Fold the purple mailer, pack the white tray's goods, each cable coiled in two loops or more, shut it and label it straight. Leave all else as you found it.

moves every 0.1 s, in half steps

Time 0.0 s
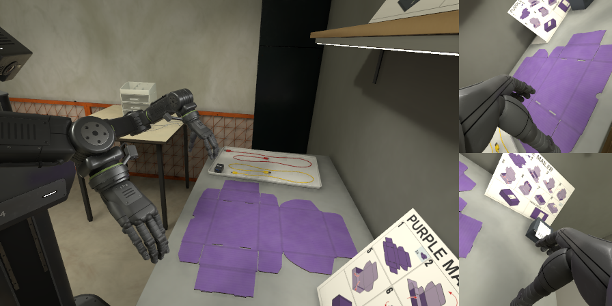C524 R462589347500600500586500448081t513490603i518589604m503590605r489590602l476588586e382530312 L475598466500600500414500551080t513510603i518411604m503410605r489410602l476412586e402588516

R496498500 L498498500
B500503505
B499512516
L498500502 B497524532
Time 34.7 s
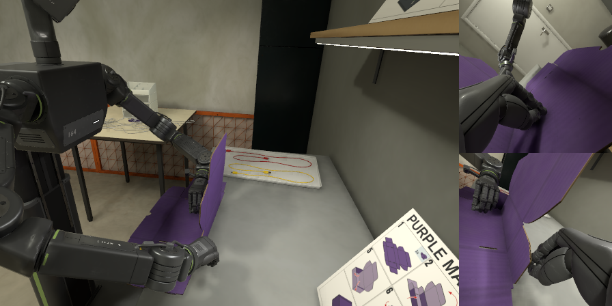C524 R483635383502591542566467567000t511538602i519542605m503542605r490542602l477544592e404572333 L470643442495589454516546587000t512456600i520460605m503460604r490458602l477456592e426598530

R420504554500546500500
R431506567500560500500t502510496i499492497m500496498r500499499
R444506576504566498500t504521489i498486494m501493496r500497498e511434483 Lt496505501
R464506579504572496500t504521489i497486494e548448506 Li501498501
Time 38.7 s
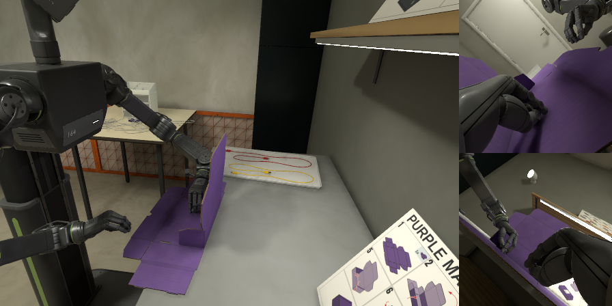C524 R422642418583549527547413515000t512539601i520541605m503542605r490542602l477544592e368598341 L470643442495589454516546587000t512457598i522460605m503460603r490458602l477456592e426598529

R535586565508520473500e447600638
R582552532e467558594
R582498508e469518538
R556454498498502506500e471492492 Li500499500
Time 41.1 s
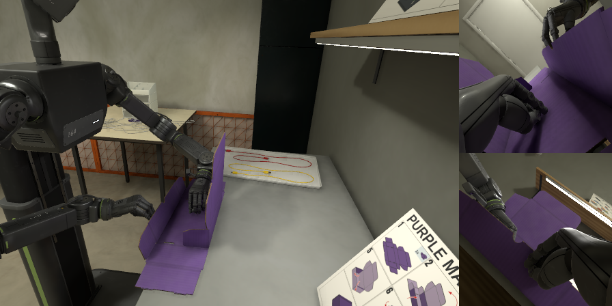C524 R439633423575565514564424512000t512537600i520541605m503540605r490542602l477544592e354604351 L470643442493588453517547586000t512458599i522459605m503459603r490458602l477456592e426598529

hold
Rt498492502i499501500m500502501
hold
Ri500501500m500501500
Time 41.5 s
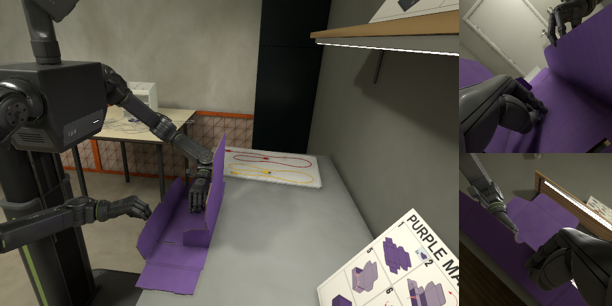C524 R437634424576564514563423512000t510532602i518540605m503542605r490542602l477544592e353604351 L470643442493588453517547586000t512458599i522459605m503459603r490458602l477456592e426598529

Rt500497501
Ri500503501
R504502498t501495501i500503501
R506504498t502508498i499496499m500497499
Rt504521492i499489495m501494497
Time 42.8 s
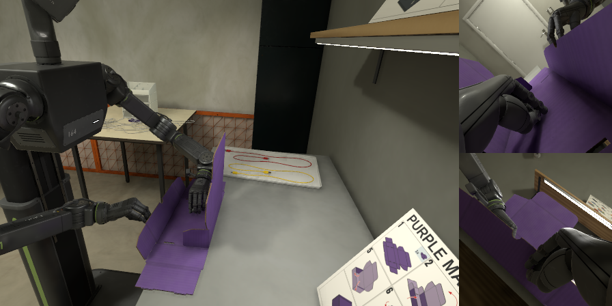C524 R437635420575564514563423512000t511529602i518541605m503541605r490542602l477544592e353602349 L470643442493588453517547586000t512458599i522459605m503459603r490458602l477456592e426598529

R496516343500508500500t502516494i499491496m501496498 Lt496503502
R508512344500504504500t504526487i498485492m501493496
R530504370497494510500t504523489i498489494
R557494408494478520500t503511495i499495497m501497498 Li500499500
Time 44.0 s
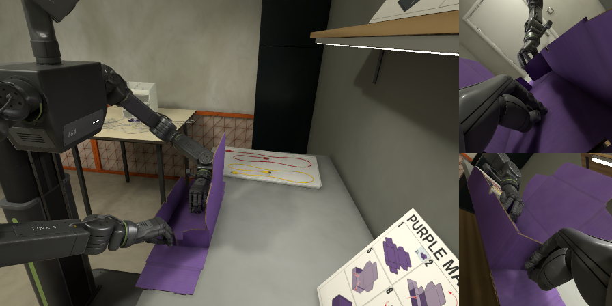C524 R457635398534590528570456557000t511536601i518539604m503540604r490542602l477544592e382571325 L470643442493588453517547587000t512458600i521460605m503459603r490458602l477456592e426598529

R524502554478450524500t502513494i498492496m501496498 Lt495503500
R515508565472438524500t502503499i502496499m501498500
R501512566471432518500t502494502i503502501m501501501
R483514561475434512500t501493501 Lt495503501
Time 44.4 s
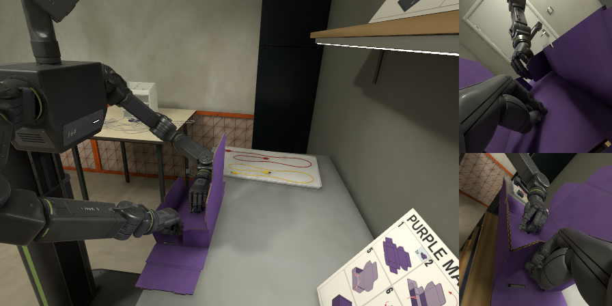C524 R458637409515596525552471580000t511535601i518539604m503540605r490542602l477544592e408557330 L470643442493588453517547587000t512458599i521460605m503460603r490458602l477456592e426598529

R468516554483440507500i500502501
R454518549490446505500t500497501
R459514537496460504500t502507498i499497499m500498499
Rt503520492i498490495m501495496
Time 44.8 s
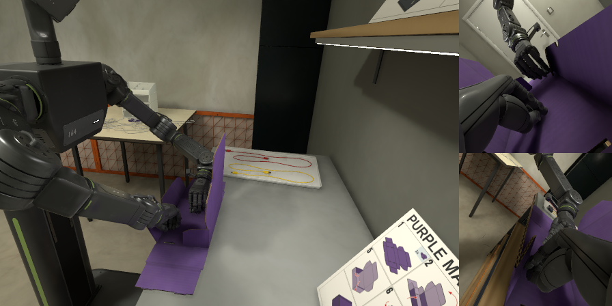C524 R452639416506598520526479594000t511531602i518539604m503540605r490542602l477544592e420550339 L470643442493588453517547587000t512458599i521460605m503459603r490458602l477456592e426598529

R503500490500504500500t505527486i498486492m501492495
R526492454500530500500t504520491i499490495m501495497
R536488426506554498500t503509496i500495498m500496498 Li501498501
R529486414512568495500t502499500i502500501m500498500
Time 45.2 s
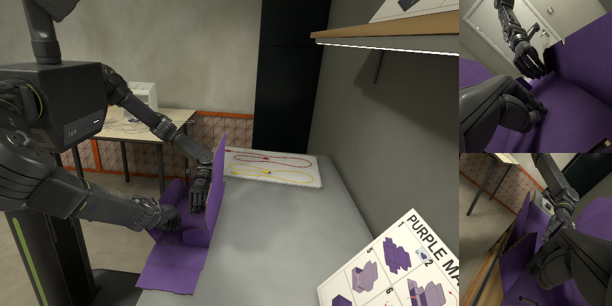C524 R455638412507598520535478591000t510537601i517539604m504541605r490542602l477544592e417550336 L470643442493588453517547586000t512458599i522460605m503459603r490458602l477456592e426598529

R510488419517570489500t501493501i502503501m499500500
R493492427519562485500
R483494437519552483500e345580456
R480496442517544481500t501503499i500499500m500499499e358568473
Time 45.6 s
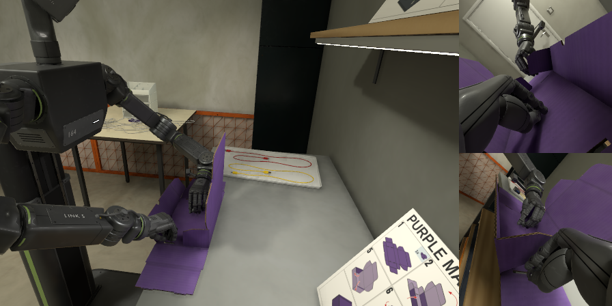C524 R455637401521594526562467571000t510531601i518539604m503541605r490542602l477544592e394562325 L470643442493588453517547587000t512458599i522459605m503459603r490458602l477456592e426598529

R485496457511532485500t503516494i499493497m501496498e397546486
Rt504526487i498487493m501493496
Rt504520490i498489494m501494497
Rt502509496i499495498m501496498
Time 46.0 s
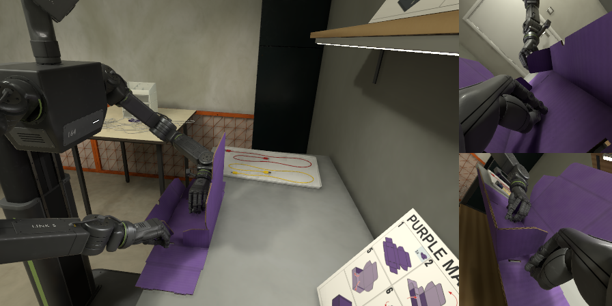C524 R454636396530591527569459560000t510538599i517536603m502540604r490542602l477544592e382567323 L470643442493588453517547586000t512458599i522459605m503459603r490458602l477456592e426598529

Rt502500500i502500500m502498499 Li500499500
Rt501492502i502505502m501500500
Rt500492502
Ri501504501e492508501
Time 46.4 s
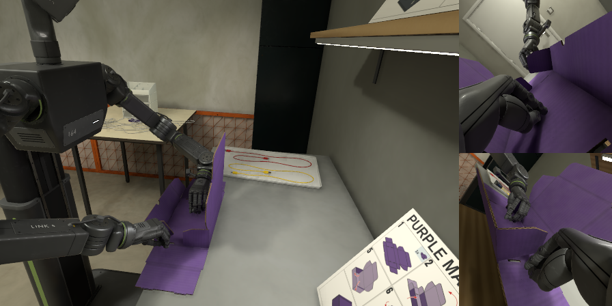C524 R454636396531591527569459560000t511533601i519540605m504541605r490542602l477544592e381567323 L470643442493588453517547586000t512458599i521460605m503459603r490458602l477456592e426598529

Rm500499500e486514503
Rt501510496i499495498m500496498e482520505
Rt503522490i498490495m500493496e480520504
Rt504526487i498488494m501493496e480520504
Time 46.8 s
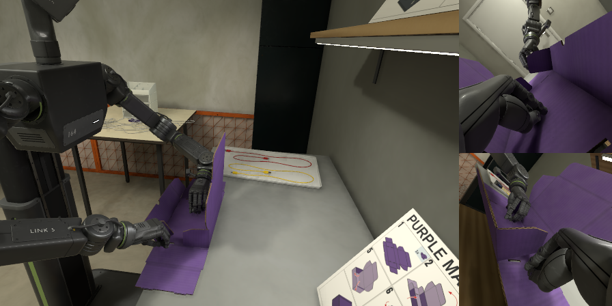C524 R453636396531591527569459560000t510534600i517537603m503539604r490542602l477544592e379570324 L470643442493588453517547586000t512458599i521460605m503459603r490458602l477456592e426598529

Rt504516493i500492496m501496497e480520504 Lt495504500
Rt504507498i503499500m501497499e479522506
Rt503497501i504504502m499499499e477524508
Rt502493502i504506502m499500500e475526508 Li501498501
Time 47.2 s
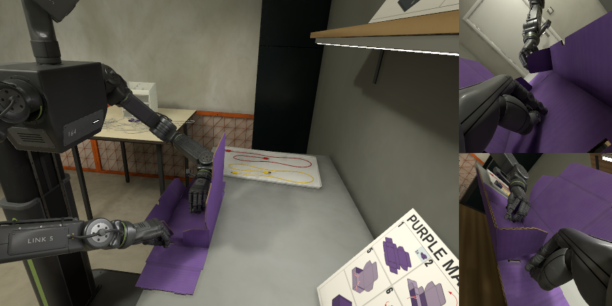C524 R454636396531591527569459560000t509536600i518537604m504542605r490542602l477544592e376573325 L470643442493588453517547586000t512459598i521460605m503460603r490458602l477456592e426598529

Re473530512
R501494482510508499500t500494502i501505502m500502501r500503501l499502500
R500478442529524494500t501487503i501516504m500513502r499512502l496513502
R494472415547542490500t501476502i501531503m500528501r499526501l498526501
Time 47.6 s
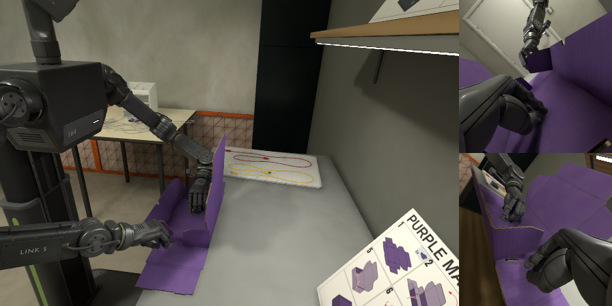C524 R454635393533590530571456555005t510527603i520544606m503545606r489546603l475547593e370575326 L470643442493588453517547586000t512459598i522459605m503459603r490458602l477456592e426598529

R478478418559552488500t501474501i501531501m500528500r500527500l500527499e399504508
R459494439565556487500t501482500i499523498r501518499l503520497e388528528
R440512467567558489500i498514497m500511498r501510499l502510497
R427524488567560489500i498506498m500506499r500507499l502505498 Li501499500
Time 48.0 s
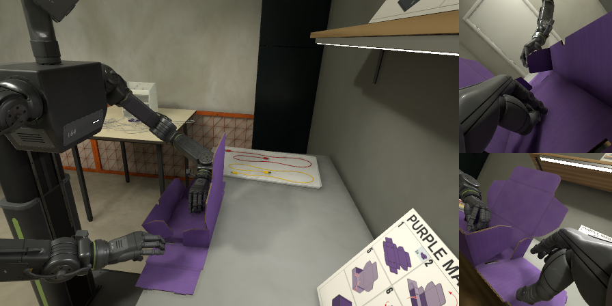C524 R449632383549574547578439515059t511502604i519574608m503573606r490572603l476576591e354578328 L470643442493588453517547586000t512459598i522459605m503460603r490458602l477456592e426598529

R420530502567560489500i499504497r500505499
R419534510569560489500t501500500i499501498l501500500
R423538516569558489500 Lt495503501
R436546523571554487500
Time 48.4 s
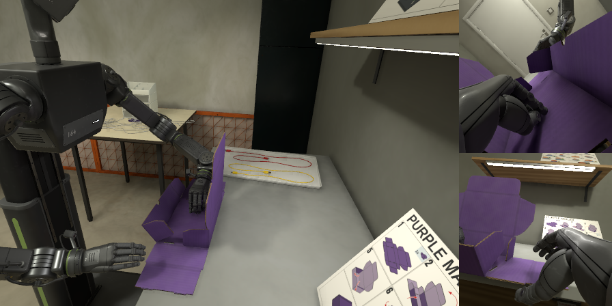C524 R437636384569551551571438467063t512501604i517576605m503577605r489577602l477577591e338587340 L470643442493588453517547586000t512459598i522460605m503460603r490458602l477456592e426598529

R460562531573550484500
R483576539574546478500
R499584546574544476500
R517576545566536477500
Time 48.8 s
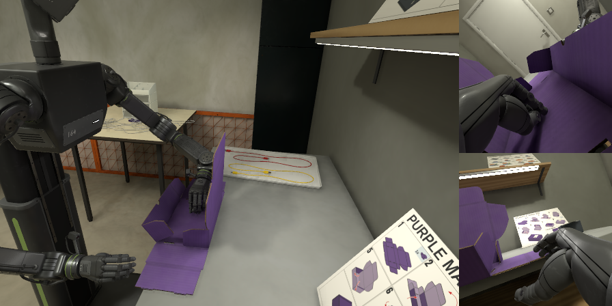C524 R433646388586523545550453428063t512501604i517576605m503577605r489577602l477577591e335602358 L470643442493588453517547586000t512459598i522460605m503460603r490458602l477456592e426598529

R537554537547524484500
R558532524529514490500
R573516512
R568498507504502500500
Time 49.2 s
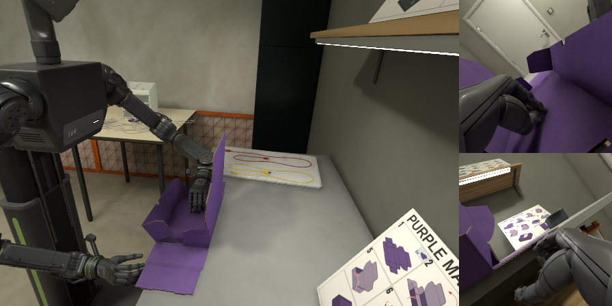C524 R440653393592506539538467414063t512501604i517576605m503577605r489577602l477577591e343611371 L470643442493588453517547586000t512459598i522460605m503460603r490458602l477456592e426598529

R544472507498498504500
R517450513494490506500
R496436522485478509500
R489434533483472511500i501501500
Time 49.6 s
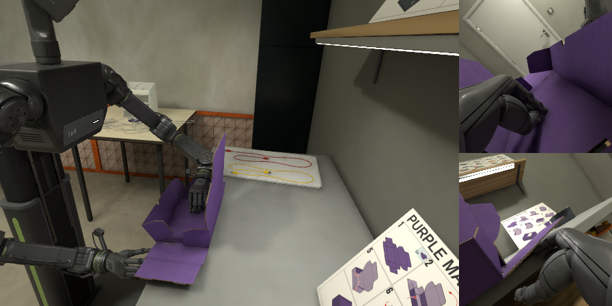C524 R445647395590510542543465416063t512501604i516576605m503577605r489577602l477577591e343610369 L470643442493588453517547586000t512459598i522460605m503460603r490458602l477456592e426598529

R490438547487480513500e464476477
R498438552487496519500i502499501e454488521
R509430539478514524500
R520422526464522529500i502496501
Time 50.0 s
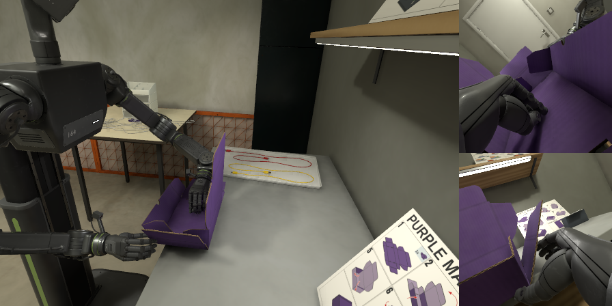C524 R444637402586522545551464422064t512501604i517578605m503577605r489577602l477577591e335607370 L470643442493588453517547586000t512459598i522460605m503460603r490458602l477456592e426598529

R527424514448526530500i502497501e450508627
R529436510436518527500e483510587
R527452512430504523500i502498500e505510537
R523468512437494515500t501502501
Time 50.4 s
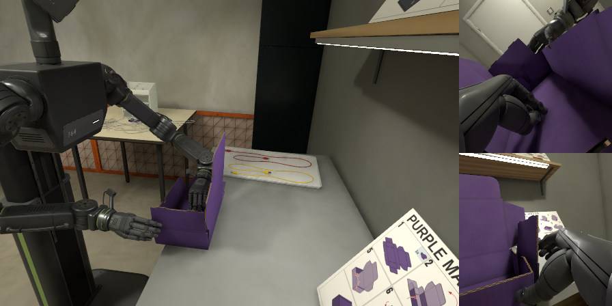C524 R448627403585547525549448430064t511500604i518576606m503577605r489577602l477577591e330609385 L470643442493588453517548586000t512459598i522460605m503459603r490458602l477456592e427598529

R515482509457492509500t502503501i501499499
hold
R504498502490498501500t502504501
Rt502504501i500501500
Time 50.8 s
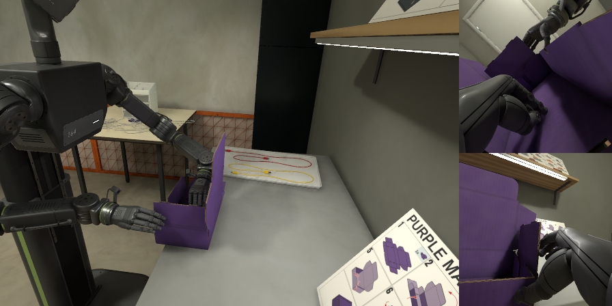C524 R449625404582554519553439442063t512500605i519575605m503577605r489577602l477577591e331609385 L470643442493588453517548586000t512459598i522460605m503460603r490458602l477456592e426598529

Rt502504500i499501500
Rt502504500
Rt500502500i499496500m500499500r500495500l500498501
Rt500506501i500494501m500498500r500493500l500495501
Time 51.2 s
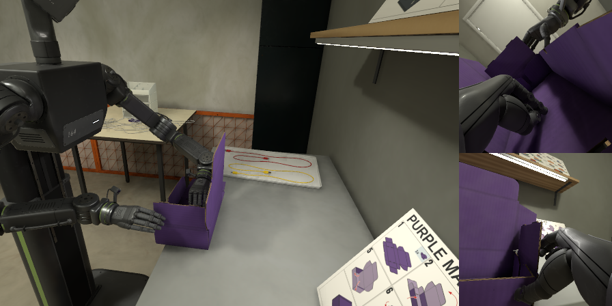C524 R449625404582554518553438442062t513502605i517575605m503577605r490576602l477576591e331609385 L470643442493588453517548586000t512459598i522460605m503459603r490458602l477456592e426598529

R506500502496494504500t499502501i500496501
R511498509479478512500t499503500i501497500r500496500l500496500
R519496515460462523500e543498403
R524496522449456534500t501505500i500497500m500498500
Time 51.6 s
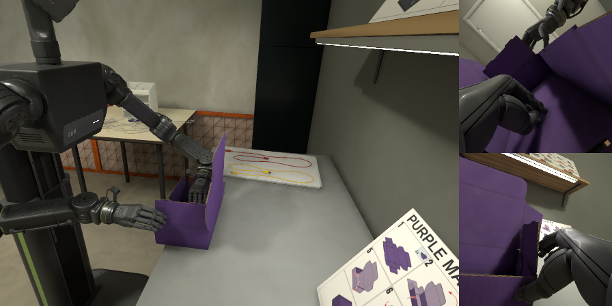C524 R450625405577560520561437453059t512502605i517572605m503575605r490570602l477571592e333609380 L470643442493588453517548586000t512459598i522460605m503459603r490458602l477456592e427598529

R526502524442458546500t501503500i500498500m500499500
R522512526436468553500t501503500i501499500
R514520523432474553500t501502500i502500500m500501500
R509520513438470547500t501501500
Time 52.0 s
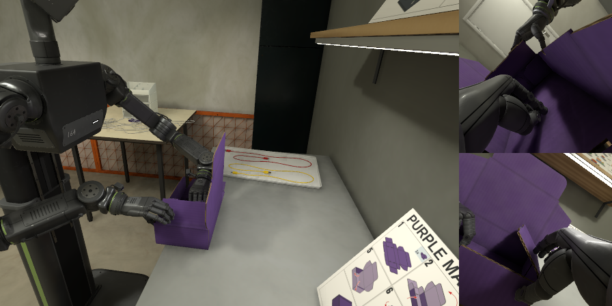C524 R453626408557582510582444485059t512502604i517573605m503574605r490569602l477571592e351609360 L470643442493588453517548586000t512459598i522460605m503460603r490458602l477456592e426598529

R504516502451462538500 Li500499500
R502510494470460528500t500501500i501501500m500502500r500502500
R502502500485462515500i500496500m500499500r500498500e573440413
R502500500495466510500i500496500l500498500e603402389
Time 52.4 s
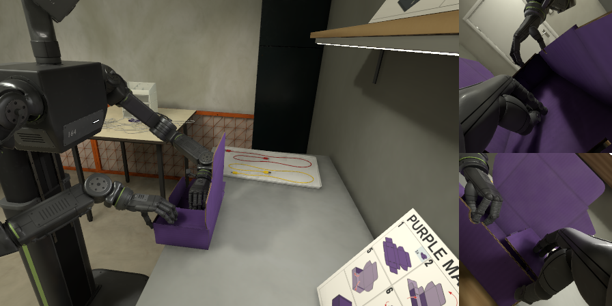C524 R453628409542591501590458513061t513502604i517575605m503576605r490570602l477571592e364604348 L470643442493588453517548586000t512459598i521460605m503459603r490458602l477456592e426598529

R502500498499468508500e638360376
R501502486499472510500t500501500e645334389
R500504474499472510500e629328415
R503506462497460510500e587332432
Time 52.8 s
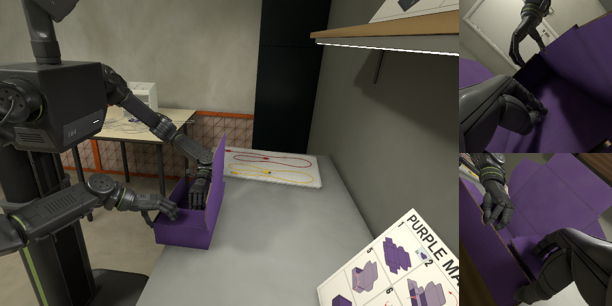C524 R453627409539592508587461529060t514502604i517573605m503575605r490567602l477569592e385582331 L470643442493588453517548586000t512459598i521460605m503460603r490458602l477456592e426598529

R507506458497440508500e548348447
R511504459500426504500e517374459
R513502463502418502500t499503500i500497500m500498500r500499500e510406477
R512502471504424498500t500513500i500492500m500495500e501444486
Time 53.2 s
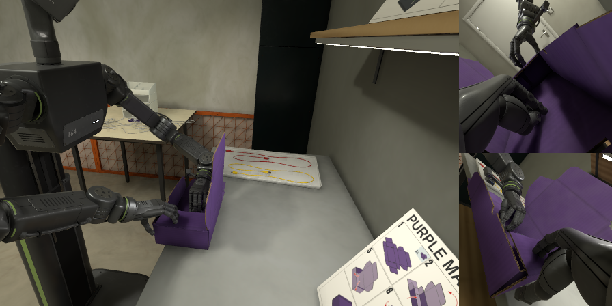C524 R454627404533592519572462558058t513503604i518572605m503575605r490567602l477569592e391561324 L470643442493588453517548586000t512459598i521460605m503459603r490458602l477456592e426598529

R511504481506432494500t500514500i500491500m500495500
R509506489509442493500t500514500i500489500m500494500 Li501498501
R509508491509448493500t500512498i500488499m500493499e477550506
R511508493511454491500t501511498i500489499m500492499e481558511
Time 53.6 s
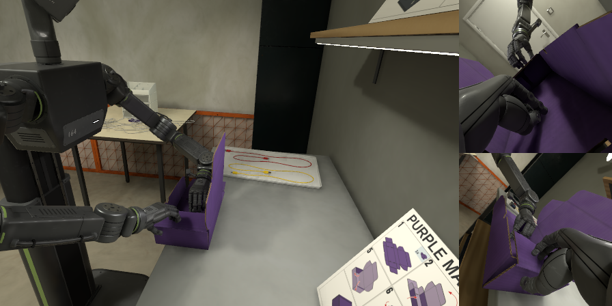C524 R456627402528590534546456577035t513519604i517566605m503568605r490567602l477569592e389562323 L470643442493588453517548586000t512459598i522460605m503459603r490458602l477456592e426598529

R513510493511456491500t500493500i500499500m500499500e491560515
R512510495513460491500i500501500e498558520
R510508497511466491500t499490501e502550520
R508506501509478493500m500501501e503534514
